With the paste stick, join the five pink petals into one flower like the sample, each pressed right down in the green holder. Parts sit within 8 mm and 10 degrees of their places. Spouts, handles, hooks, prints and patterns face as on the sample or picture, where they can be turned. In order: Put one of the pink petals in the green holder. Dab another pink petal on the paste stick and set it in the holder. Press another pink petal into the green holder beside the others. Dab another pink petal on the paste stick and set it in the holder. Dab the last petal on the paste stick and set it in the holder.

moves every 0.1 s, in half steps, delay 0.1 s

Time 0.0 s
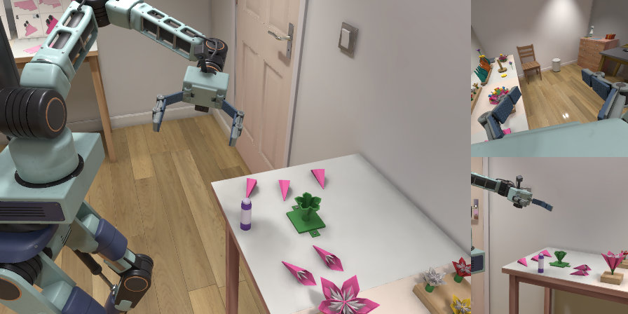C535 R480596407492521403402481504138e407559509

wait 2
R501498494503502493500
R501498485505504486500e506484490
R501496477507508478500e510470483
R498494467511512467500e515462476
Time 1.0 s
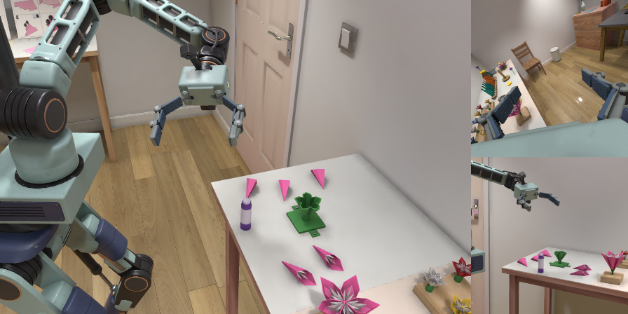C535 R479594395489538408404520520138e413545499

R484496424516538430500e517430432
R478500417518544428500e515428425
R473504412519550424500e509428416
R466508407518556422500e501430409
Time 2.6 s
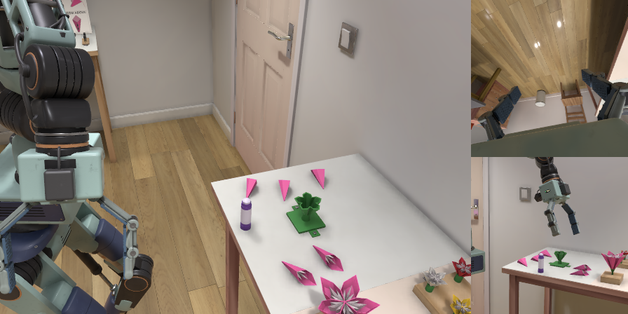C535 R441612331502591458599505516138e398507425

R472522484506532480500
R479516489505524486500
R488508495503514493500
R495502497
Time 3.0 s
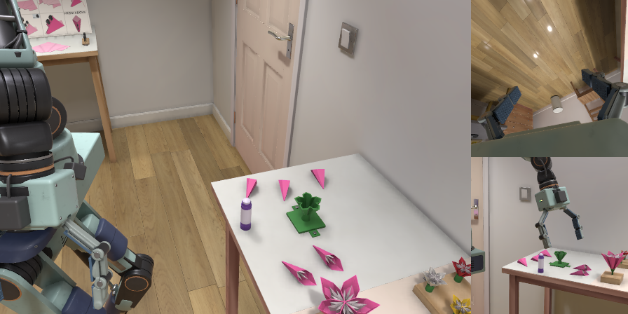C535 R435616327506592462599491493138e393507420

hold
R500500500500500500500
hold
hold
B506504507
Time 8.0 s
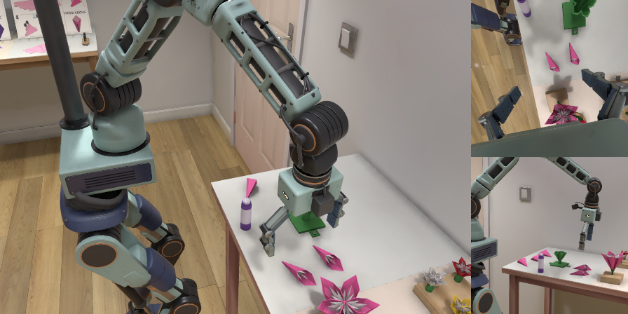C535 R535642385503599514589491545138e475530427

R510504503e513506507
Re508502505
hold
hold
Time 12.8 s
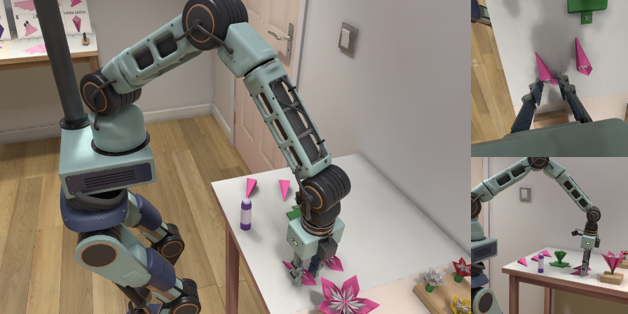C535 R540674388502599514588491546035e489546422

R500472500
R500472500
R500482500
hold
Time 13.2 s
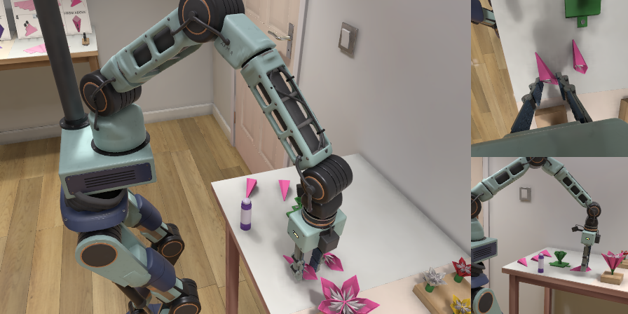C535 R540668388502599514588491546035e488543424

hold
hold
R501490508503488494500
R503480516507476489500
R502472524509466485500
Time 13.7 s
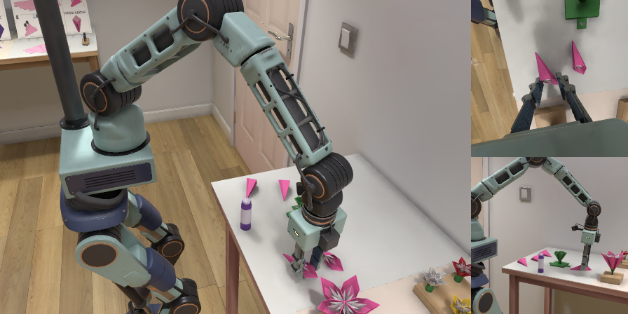C535 R541666390505598517583487554035e485541422

R503468532510458481500
R504462543510452475500
R506458549511450473500
R505458555511448471500
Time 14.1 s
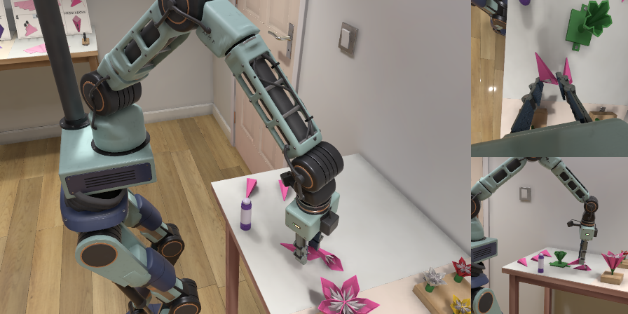C535 R541659398513596526561472574035e476535419

R507462559509450469500
R506464561507450467500
R506466563507452467500
R508468565505454466500
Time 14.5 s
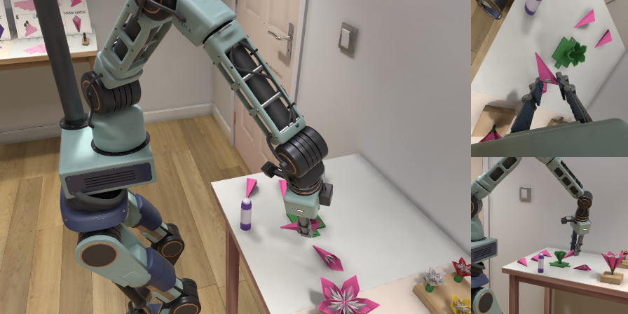C535 R542651410524590538521457588035e467530416

R508470567503456464500
R508472569502456462500
R506474567502456460500
R506478565500456458500
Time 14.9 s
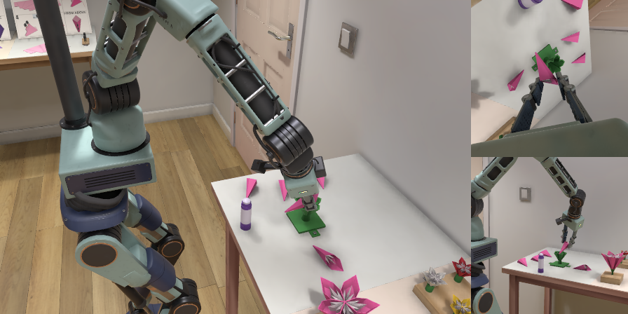C535 R544644425533581549479456587035e459528413

R506480563498456456500
R506484561496458453500
R507488557496460451500
R506494547496464451500
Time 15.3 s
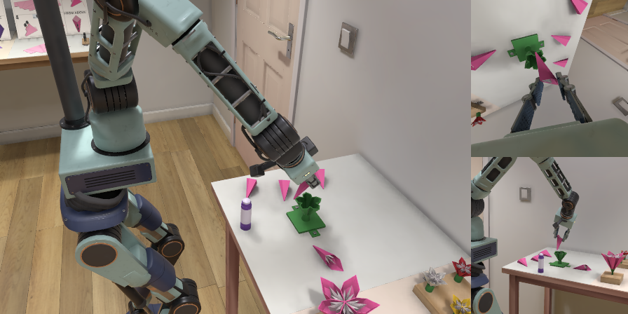C535 R545640439541569559440472575035e453531405

R504496539494466455500
R501498528495474463500
R502498520497482472500
R501500510497490484500
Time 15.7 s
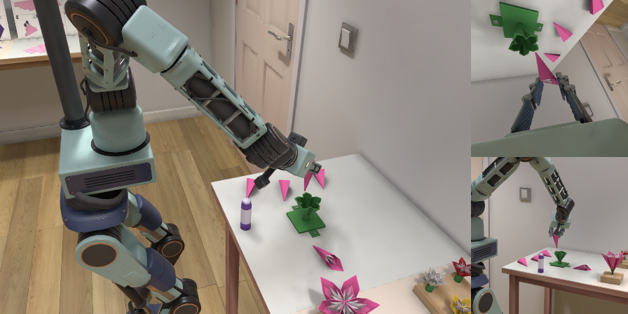C535 R546639446547558566420496560035e448539395

R499502506499494494500
R500500504500498498500
R500500500
hold
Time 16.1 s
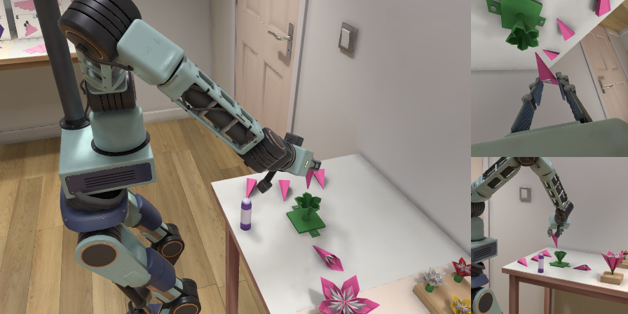C535 R546639447548556567418501557035e448540394

hold
hold
R500512498502498498500
R501526494502498496500
R501538490
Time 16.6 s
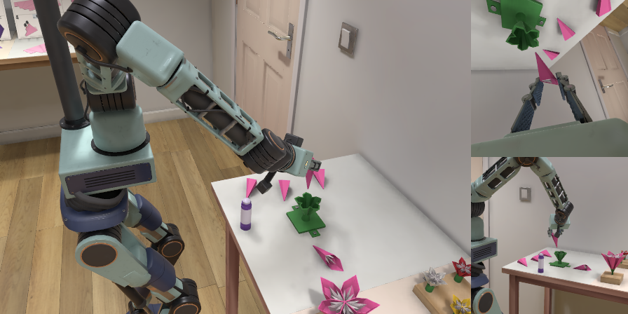C535 R546641447548555568418501557035e448543391

R499544488502500498500
R499546486
R501542484
R501532490
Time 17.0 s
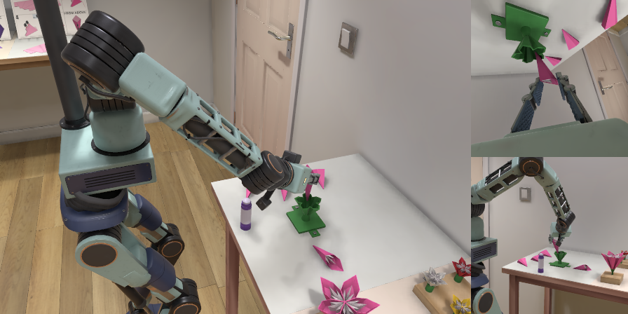C535 R546650444549553569418502557035e450552386

R501526492
R501520494
R500514496
R500508498
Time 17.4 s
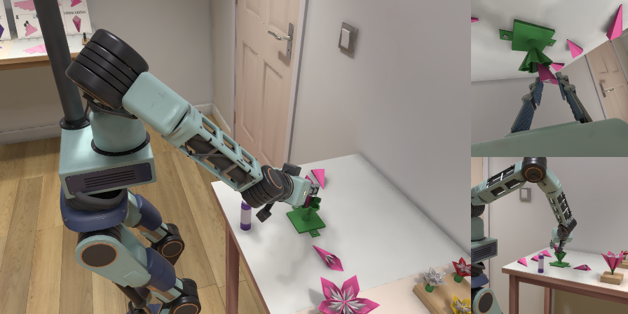C535 R547656442549553569418502557035e451556384

R500504500500500500506
R500502500
hold
hold
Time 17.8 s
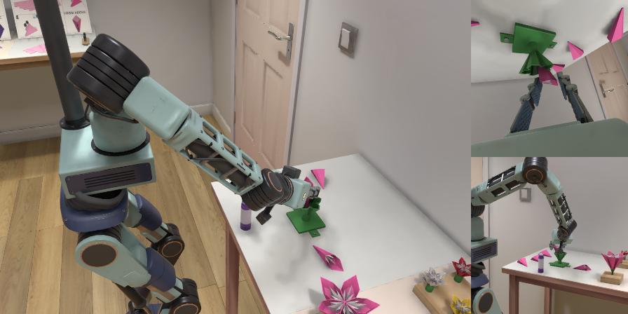C535 R547656442549553569418502557041e451556384

hold
hold
R500490500
R500482500
R500474500
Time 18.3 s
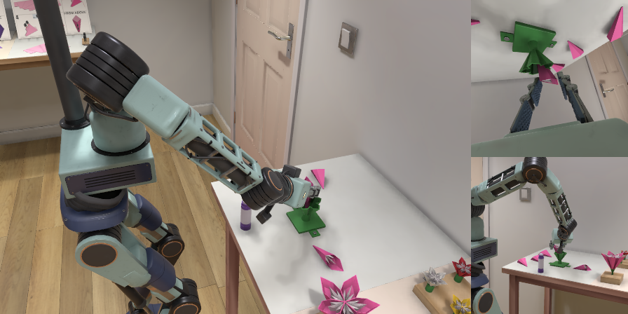C535 R547654442549553569418502557041e451555385

R500470502498500502511
R501466506490500503500
R505466511484498504500
R508470517475496506500
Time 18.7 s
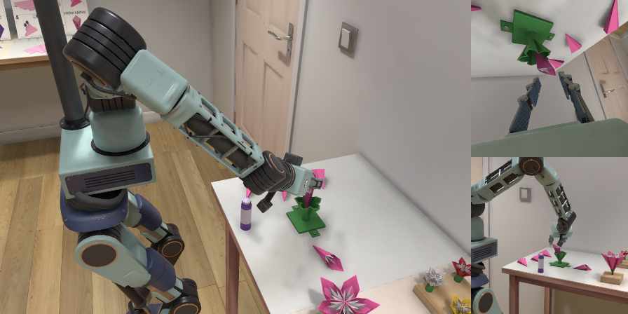C535 R547647443547559565417504556052e451545391

R510476525469496509500
R513482533461494510500
R516490540457494512500
R520498546457494514500
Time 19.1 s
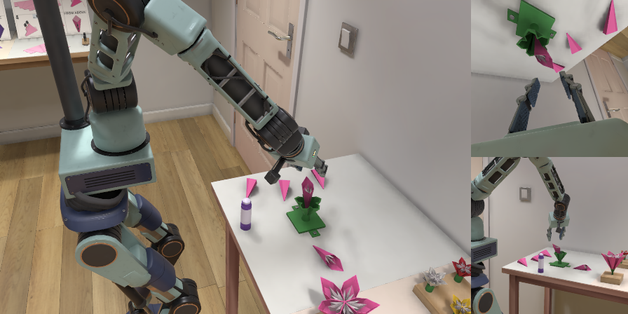C535 R550644450540578548415512550052e459528413

R521502550457492514500
R521506552457492514500e545474623
R523510554459492514500e544490609
R523516554461492514500e549502601
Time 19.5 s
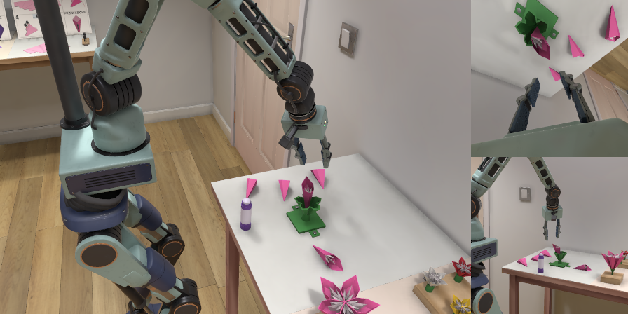C535 R554645462528593523410517540052e469521439

R523520556462492515500
R523526558462492515500
R523526558462492517500
R523528558460492518500
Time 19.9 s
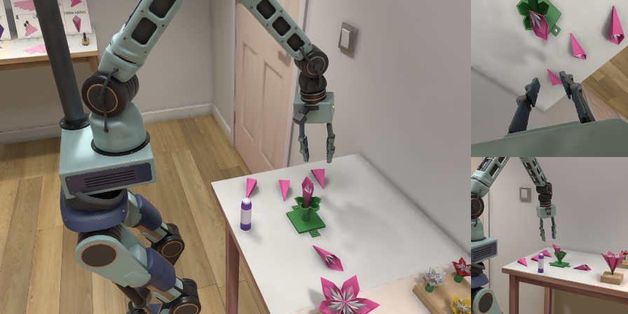C535 R559650474516599497406516529052e481526461

R521528556460492518500
R519530556460492518500
R519530554462490521500
R519530550462490523500
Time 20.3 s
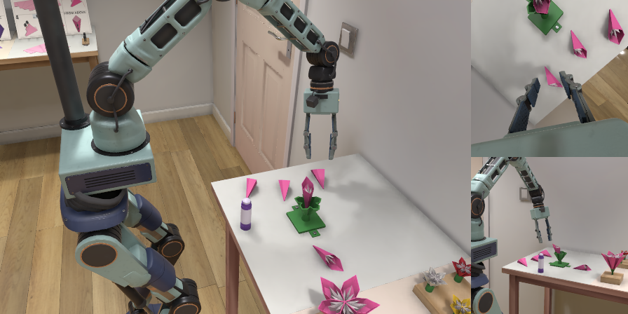C535 R563656485503595469402509519052e493541481

R520528544462492523500
R515524538464492521500
R511520533468492519500
R510516525474494516500
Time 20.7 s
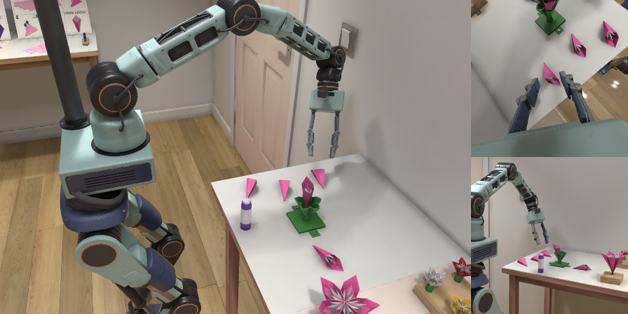C535 R567661494491583444401497513052e502567497

R507512515481496512500
R503506506487498509500
R502502502
hold
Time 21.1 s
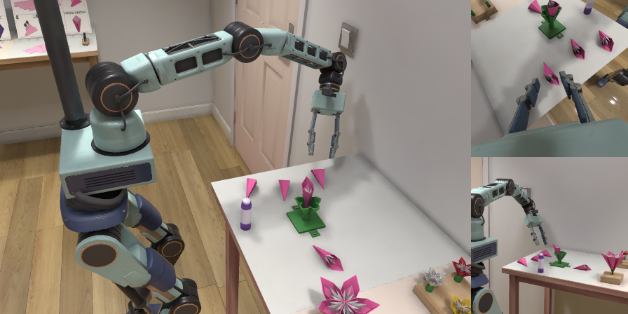C535 R567663496486576436401492512052e503582501

R500500500500498500500
hold
hold
hold
